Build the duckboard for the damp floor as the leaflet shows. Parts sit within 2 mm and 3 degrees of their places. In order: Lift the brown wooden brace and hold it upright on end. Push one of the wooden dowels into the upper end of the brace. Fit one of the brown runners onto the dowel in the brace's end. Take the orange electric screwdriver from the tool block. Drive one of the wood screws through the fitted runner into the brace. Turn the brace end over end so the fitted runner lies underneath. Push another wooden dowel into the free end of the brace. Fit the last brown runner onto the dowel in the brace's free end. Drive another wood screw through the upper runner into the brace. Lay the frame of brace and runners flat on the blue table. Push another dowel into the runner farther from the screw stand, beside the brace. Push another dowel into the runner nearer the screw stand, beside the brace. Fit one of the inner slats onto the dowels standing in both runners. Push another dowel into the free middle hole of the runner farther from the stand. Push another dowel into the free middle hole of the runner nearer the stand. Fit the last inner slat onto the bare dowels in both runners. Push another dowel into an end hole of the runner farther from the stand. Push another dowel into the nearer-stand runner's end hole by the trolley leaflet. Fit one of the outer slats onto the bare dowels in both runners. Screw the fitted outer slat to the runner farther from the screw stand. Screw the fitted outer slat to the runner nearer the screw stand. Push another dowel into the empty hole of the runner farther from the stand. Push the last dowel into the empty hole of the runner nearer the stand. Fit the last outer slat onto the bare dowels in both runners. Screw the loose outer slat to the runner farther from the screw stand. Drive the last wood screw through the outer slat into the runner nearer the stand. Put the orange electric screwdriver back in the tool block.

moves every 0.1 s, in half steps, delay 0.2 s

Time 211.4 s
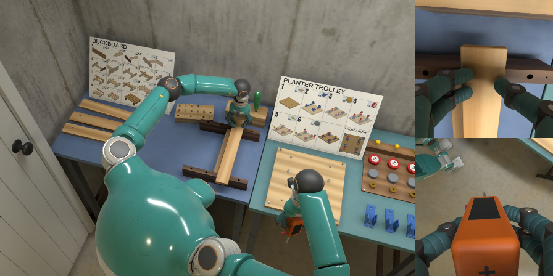C555 R566776365501600500596499528035t500475644i512527646m488527646e572735294 L534848514500600500596500473020t500518644i512481645m488481645e466769493

L497532500t500485493i500513496m500513496
L503530497t500498500i500503501m500504501
Lt500506504i500496504m500496504
Lt500509505i500494505m500494505
Lt500511506i500492506m500492506
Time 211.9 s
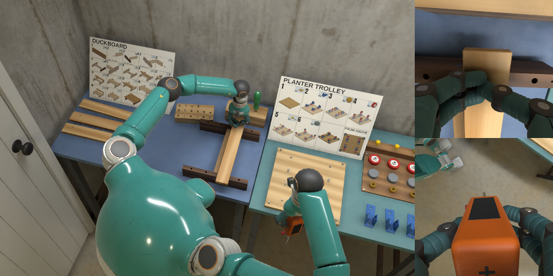C555 R566775365501600501596499528035t500475644i512527646m488527646e572735294 L534850514500600500596500473000t500502637i512494639m488494639e466770493

Lt500512506i500491506m500491506
L501530496t500513506i500490505m500490505
L500536497i500490505m500490505
L500540497t500510506i500492505m500492505
Lt500511506
L499542496
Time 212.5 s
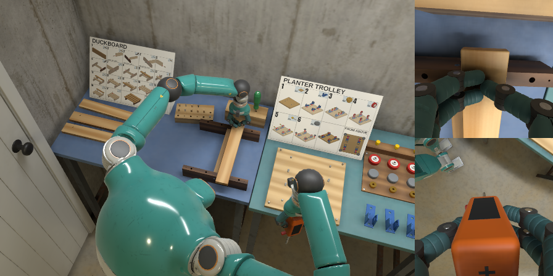C555 R566775365501600501596499528035t500475644i512527646m488527646e572735294 L534850514501600500596499473000t500505639i512492641m488492641e466770493

Lm500492505
hold
L499536496t500510505i500493505m500493505
L500508497t500508505i500495505m500495505
L494474503e490474504
L469452520500500500500t500505503i500496503m500496503e463460512
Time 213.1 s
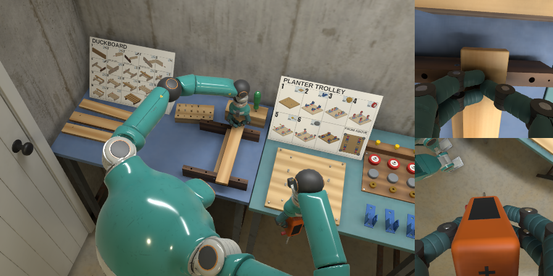C555 R566776366501600500596499528035t500475644i512527646m488527646e572735294 L534849514500600500596500473000t500508642i512491643m488491643e466769494

L437444542t500505503i500496502m500496502e437458519
L409470557t500504502
L417500551
L458510529
L493506507
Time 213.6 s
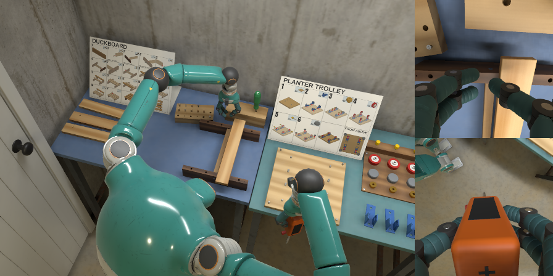C555 R566775365501600501596499528035t500475644i512527646m488527646e572735293 L518840524501600500596499473012t500515645i512486646m488486646e451762499

hold
hold
hold
R499498501 L447490538501500499500
L398496571
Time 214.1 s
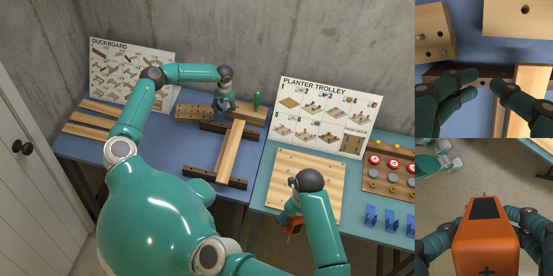C555 R566775366501600501596499528035t500475644i512527646m488527646e572735293 L518840525501600500596499473012t500515645i512486647m488486646e450762499

L388514575501498499500
L413534555
L455538532
L486542512
L500530500
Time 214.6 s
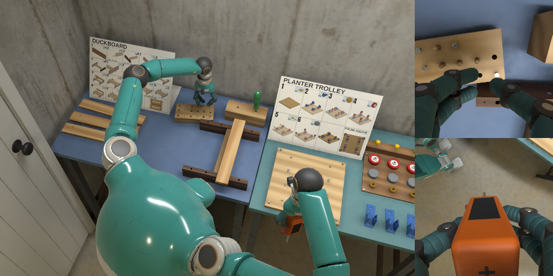C555 R566775366501600501596499528035t500475644i512527646m488527646e572735294 L496844541502600501596498474012t500515645i512486647m488486646e434763501

hold
hold
hold
L500512497497500503500
L499520496497500506500
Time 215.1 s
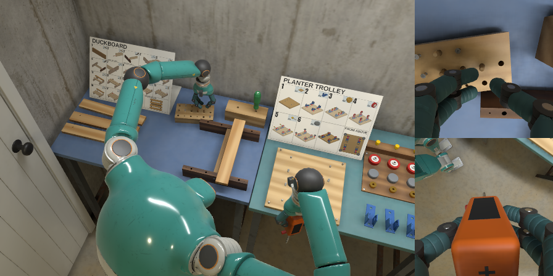C555 R566775366501600501596499528035t500475644i512527646m488527646e572735294 L496848541502600501596499474012t500515645i512486647m488486646e435765502

L497518497
hold
hold
Rt500535483i500470489m500469488
L500504500
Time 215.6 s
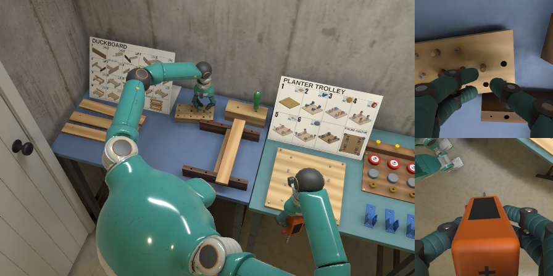C555 R566775366501600501596499528035t500475644i512527646m488527646e572735294 L495850540499600500596501473012t500515645i512486647m488486646e437767502

L499520499499500499500
L497536500
L496540501
L499530499
L500518497
L500506500
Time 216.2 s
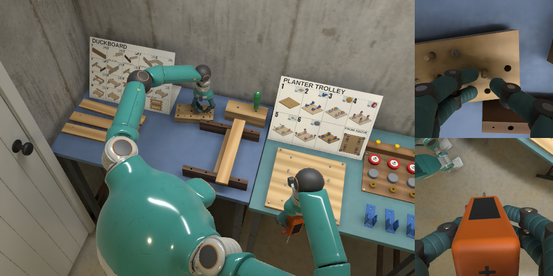C555 R566775366501600501596499528035t500475644i512527646m488528646e572735294 L495857540500600499596500473012t500515645i512486647m488486646e437771502

hold
Lt500495500i500505500m500505500
hold
Lt500495500i500505500m500505500
Lt500495500i500505500m500505500
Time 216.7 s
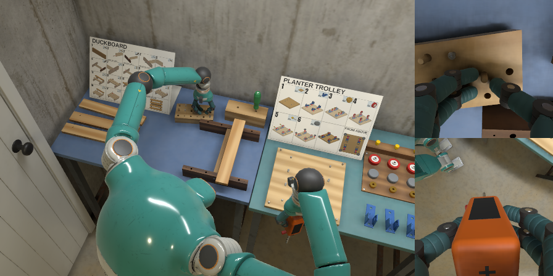C555 R566775366501600501596499528035t500475644i512527646m488528646e572735294 L495858540500600500596500473006t500512645i512489647m488489647e438771502

R500498500 Lt500495500i500505500m500505500
Lt500500499i500500499m500505500
Lt500497498i500503498m500501499
Lt500493497i500506497m500502498
hold
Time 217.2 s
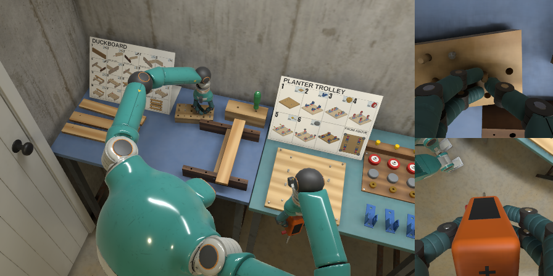C555 R566775366501600500596499528035t500475644i512527646m488528646e572735294 L495858540500600500596500473000t500510646i512491647m488495647e438771502

hold
L500480500i500507498
L499456499t500496498m500501500
L500428492501502499500
L500420477500508500500e477446498
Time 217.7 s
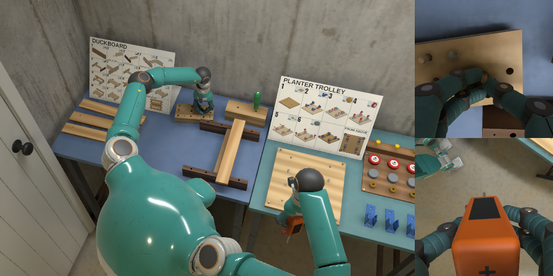C555 R566775366501600501596499528035t500475644i512527646m488528646e572735294 L495853540500600500596500474000t500507645i512491647m488496645e436769502

L502440441501524501500
L500474402501540501500
L500492383503546503500
L501496381503548503500
L502496380501548501500
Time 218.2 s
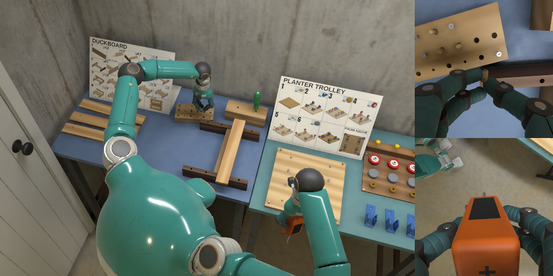C555 R566775366501600500596499528035t500475644i512527646m488528646e572735294 L495841525500600501589501454000t500508645i512491647m488496645e427757501

L499496380501548501500
L499496380501548501500
L500496383501548501500e516486498
L499498380501548501500
L501498378503548500500
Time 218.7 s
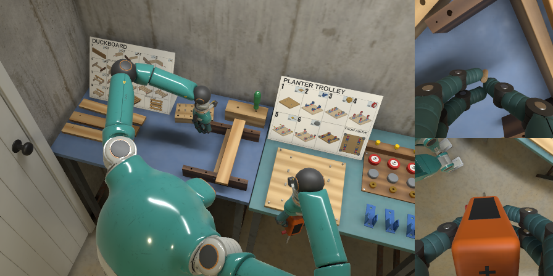C555 R566775366501600500596499528035t500475644i512527646m488528646e572735294 L495840493500600505560504420000t500508645i512491647m488496645e427754500

L501496381503548500500
L501496384503546500500
L498504393503542500500
L499512410500536500500e568506490
L501526445500522500500
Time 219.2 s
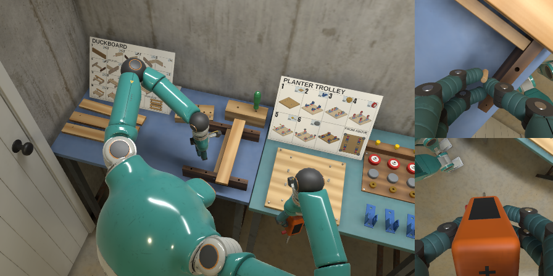C555 R566775366501600501596499528035t500475644i512527646m488528646e572735294 L495839461503600508520507402000t500508645i512491647m488496645e440753500

L500534480500508500500
L499524499i500508496
hold
L501500501
hold
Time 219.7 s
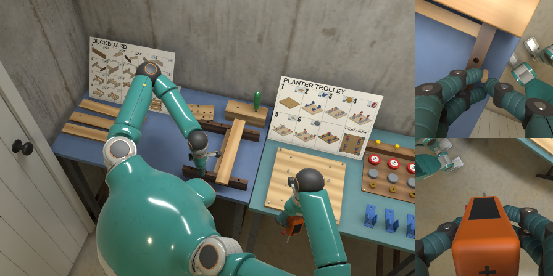C555 R566775366501600500596499528035t500475644i512527646m488528646e572735294 L494845452503600508507508401000t500508645i512491647m488496645e447757499

hold
hold
L499502501
hold
hold
hold
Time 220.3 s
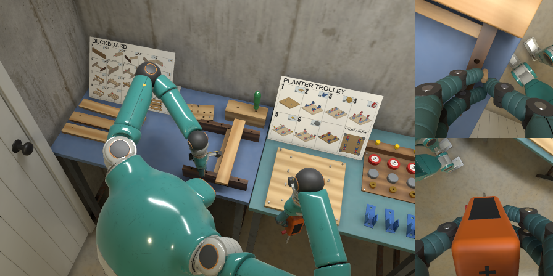C555 R566775366501600500596499528035t500475644i512527646m488528646e572735294 L494845452504600508507508401000t500508645i512491646m488496645e447757499

L507504510
L513506521497500500500
L512510520
L506512511
L501514504
L501512501
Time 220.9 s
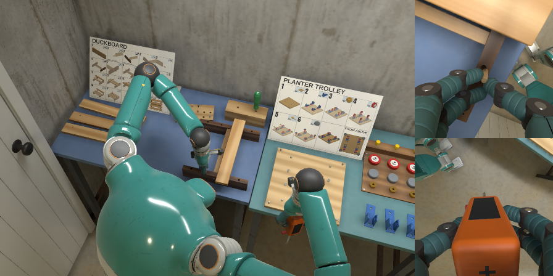C555 R566775366501600500596499528035t500475644i512527646m488528646e572735294 L497847455503600507507506400000t500508645i512491646m488496645e446758499

hold
L500502500
Lt500497499i500507498m500499500
Lt500499499i500505498m500498500
hold
Lt500498500
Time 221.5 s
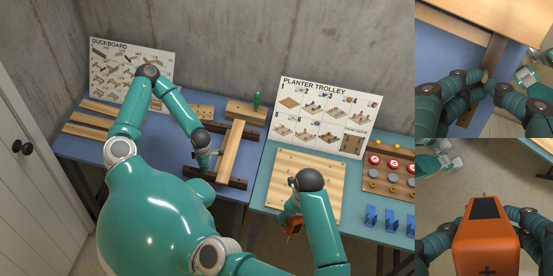C555 R566775366501600501596499528035t500475644i512527646m488528646e572735294 L497849455504600507507506400000t500509645i512491647m488495645e446759500

L500504500
L500506500t500498500i500503499
L500504500t500499499i500501500
Lt500501499i500499500
L500498500t500502499i500498500m500498500
L500494500t500504500i500497500m500496500
L500484500t500504500i500496500m500495500
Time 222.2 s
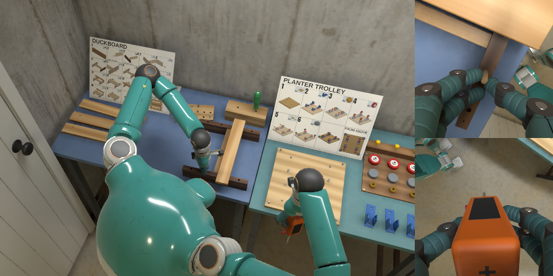C555 R566775366501600500596499528035t500475644i512527646m488528646e572735294 L497849455504600507507506400000t500510645i512490647m488494645e446760500

L500474500m500495500
L500470500t500502500m500496501
L501474501499500501500t500502500m500496501
L506484517492500503500
L509496531486500506500m500498501
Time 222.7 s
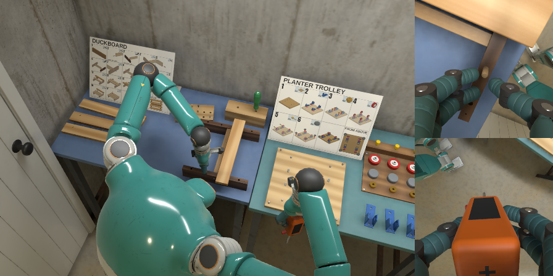C555 R566775366501600501596499528035t500475644i512527646m488528646e572735294 L497844455504600507507506400010t500514645i512486647m488488645e445756499

L506508523
L502514510496500501500e501502499
L500516500
L501514499
L499518499
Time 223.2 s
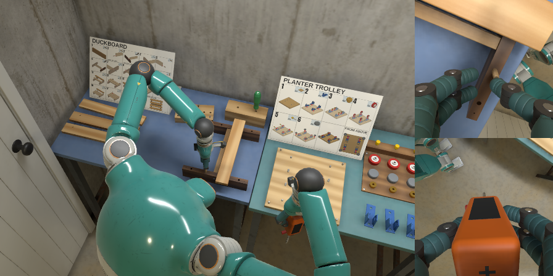C555 R566775366501600501596499528035t500475644i512527646m488528646e572735294 L498844460500600499507499400013t500515645i512486647m488486647e442756500

L499522501
L500528503501500501500t500501501
L499532504
L499534504t500502503
L499536507t500503503
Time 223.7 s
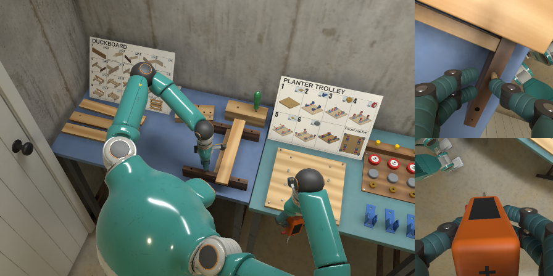C555 R566775365501600501596499528035t500475644i512527646m488528646e572735294 L498848459500600499507499400011t500514644i512486647m488486647e443758500

L499536507t500505504
L499536510
L499538510t500508505
L497540511t500509506
Lt500510506
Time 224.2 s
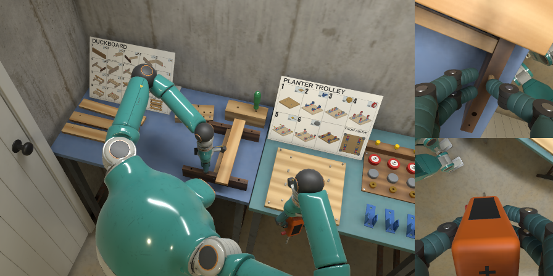C555 R566775365501600500596499528035t500475644i512527646m488528646e572735294 L498850458501600498506498400008t500511642i512486647m488486647e444760500

Lt500512507
Lt500513508
Lt500514508
L499530513t500515508
R496478499504500496500 L501502504500500500500t500516507
Lt500516507
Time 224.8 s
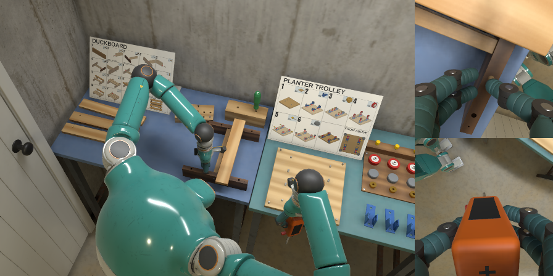C555 R566775365501600500596499528035t500475644i512527646m488528646e572735294 L498850458501600498506498400008t500511643i512486647m488486647e443760500

R496488499501500499500 Lt500512504
Lt500495498
Lt500490496
L500482500t500491496
R501500501 L500452503501498499500t500495497
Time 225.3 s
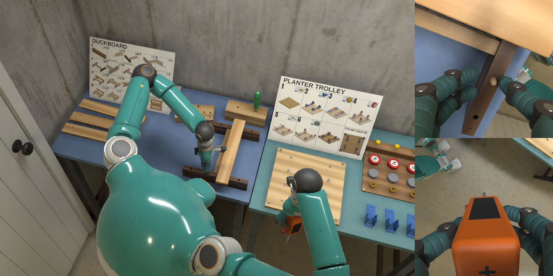C555 R565772365503600502596497528035t500475644i512527646m488528646e571735293 L499850458501600498506498400017t500520648i512486647m488486647e443760500

L499438521501492499500
L491456558500474500500
L486478592500460500500
L483494612500452500500e439490500
L482502616500450500500
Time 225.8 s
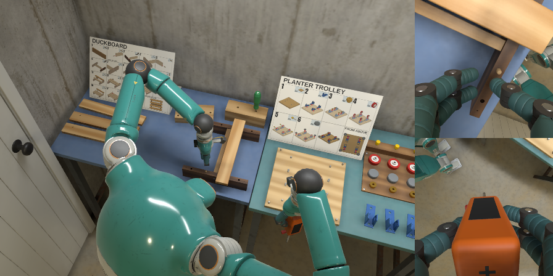C555 R565772365502600502596497528035t500475644i512527646m488528646e571735293 L498839467502600499519499402012t500515645i512486647m488486647e433754500

L483504615500450500500
L483504615501450501500
L485504616501448501500
L483504615500450500500
L483504615500450500500
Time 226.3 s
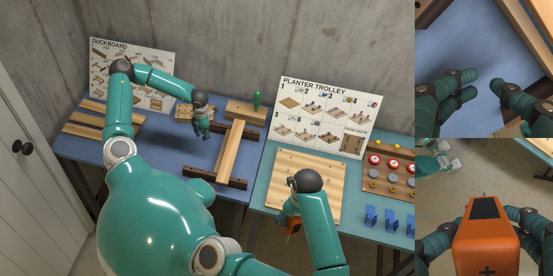C555 R565772365503600502596497528035t500475644i512527646m488528646e571735293 L493840501502600500565499424012t500515645i512486647m488486647e422754500

L485502613501450501500e509506503
L486504612501450501500e520508503
L486506606500454500500
L486516595500460500500
L488528569501470501500
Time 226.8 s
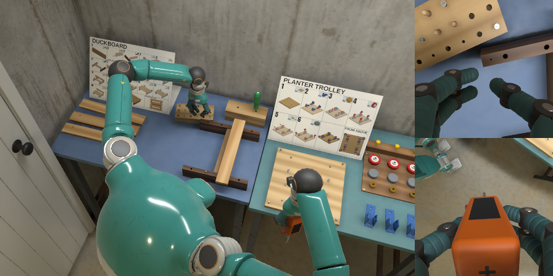C555 R565772365503600502596497528035t500475644i512527646m488528646e571735293 L490840529501600501590499457012t500515645i512486647m488486647e424757501

L495536537503484500500
L499532510
L500518500
hold
hold
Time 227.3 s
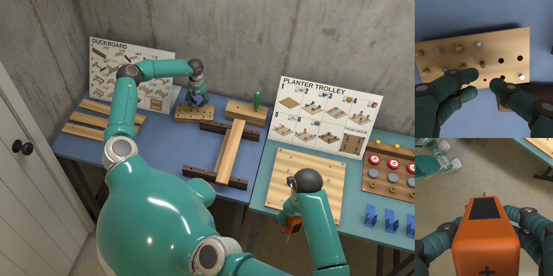C555 R565773365502600502596497528035t500475644i512527646m488528646e571735293 L488847541501600501596499474012t500515645i512486647m488486647e428763502

L500514500499500501500
L499522499497500503500
L499518499
hold
hold
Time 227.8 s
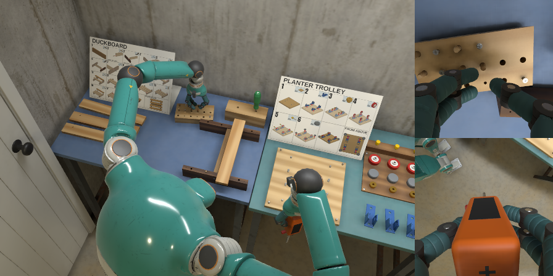C555 R565773365502600502596497528035t500475644i512527646m488528646e571735293 L488850540500600500596500473012t500515645i512486647m488486647e430765502

hold
L499518501
L497534503
L496538501
L499530501
L500518500
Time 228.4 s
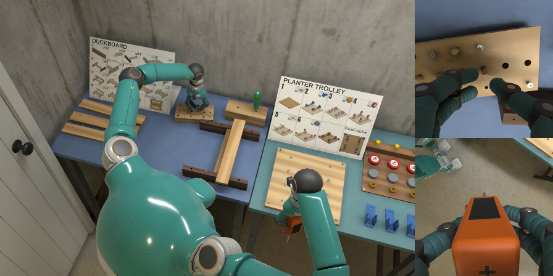C555 R565773365502600502596497528035t500475644i512527646m488528646e571735293 L487855541500600500596500473012t500515645i512486647m488486647e431767502

hold
hold
Lt500496500i500505500m500504500
Lm500505500
Lt500496500i500506500m500505500
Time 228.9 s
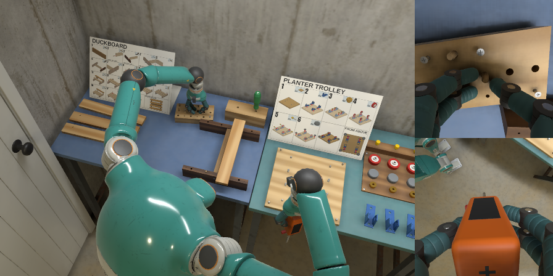C555 R565773365502600502596497528035t500475644i512527646m488528646e571735293 L487858541500600500596500473009t500513645i512488647m488487647e431769502

Lt500496500i500506500m500505500
Lt500496500i500506500m500505500
Lt500499500i500502499m500501500
Lt500497498i500504498m500502499
Lt500494497i500506497m500503498
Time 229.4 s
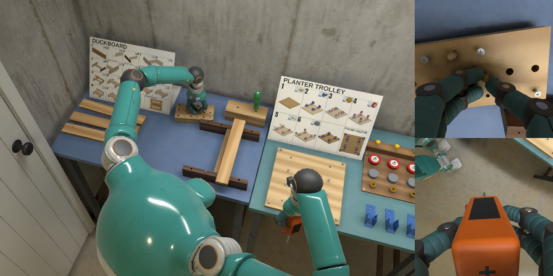C555 R565773365502600502596497528035t500475644i512527646m488528646e571735293 L487858541500600500596500474001t500510646i512492648m488493647e431769502

hold
Lt500494498m500503499
Li500507497
hold
hold
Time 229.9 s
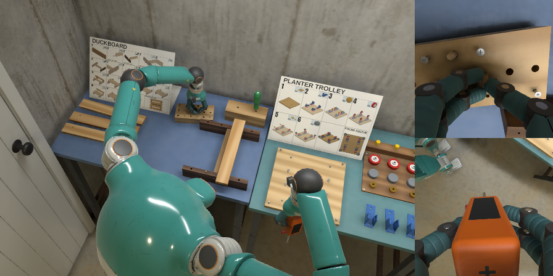C555 R565773365502600502596497528035t500475644i512527646m488528646e571735293 L487858541500600500596500473000t500509645i512492647m488496645e431769502

hold
hold
L500478500
L500454500
L508426494
